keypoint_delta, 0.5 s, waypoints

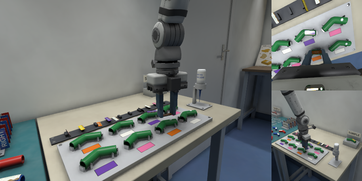R 88 181 425, 0 100 0, 94 0 35, 34. Camera 235, -1 25 97, 100 4 0

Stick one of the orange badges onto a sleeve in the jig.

R510511492502500509498500491
